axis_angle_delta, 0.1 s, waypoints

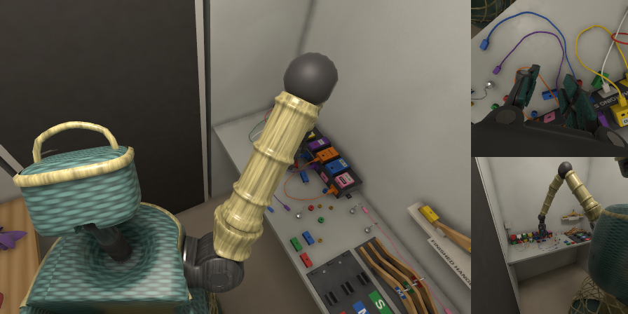R 578 -532 134, 0 0 -100, 93 -37 1, 46. Base. Camera -158 -211 1180, 58 -6 -81, -2 -100 6

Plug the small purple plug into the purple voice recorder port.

position: -4.7 0.5 0.0; rotation: 0.04 0.03 -1.00 10.0
base: 0.0 0.0 0.0
